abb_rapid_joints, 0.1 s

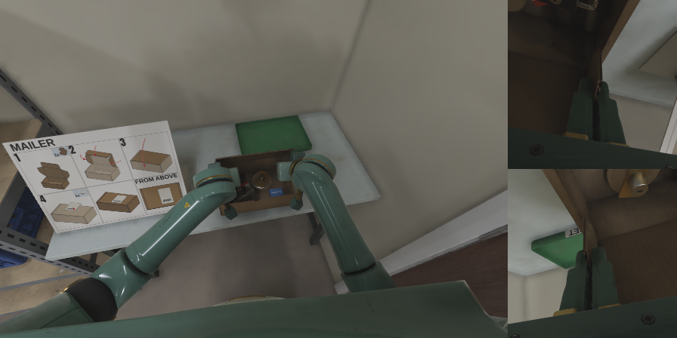R joints 7 2 -16 105 16 -80 40, 495 -153 146, 66 4 -75, -2 100 4, 3. L joints 22 8 -49 98 16 -96 86, 482 60 145, 66 6 -75, -11 99 -2, 3. Torso joints 466. Base. Camera 103 -7 693, 58 -6 -81, -10 -100 0
T_ROB_R: MoveAbsJ [6.8,2.0,-16.5,104.9,16.3,-80.5,40.3], vmax, fine, tool0;
T_ROB_R: g_MoveTo 2.9;
T_ROB_L: MoveAbsJ [22.2,8.3,-48.8,97.5,16.1,-95.8,86.1], vmax, fine, tool0;
T_ROB_L: g_MoveTo 2.9;
Set_torso [465.6];
Set_base [0.0,0.0,0.0];

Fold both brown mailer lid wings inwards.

T_ROB_R: MoveAbsJ [0.6,6.0,-19.7,104.4,4.7,-61.4,41.5], vmax, fine, tool0;
T_ROB_R: g_MoveTo 4.1;
T_ROB_L: MoveAbsJ [20.1,12.0,-56.2,96.7,1.4,-86.6,93.7], vmax, fine, tool0;
T_ROB_L: g_MoveTo 4.2;
Set_base [-0.2,0.1,0.0];
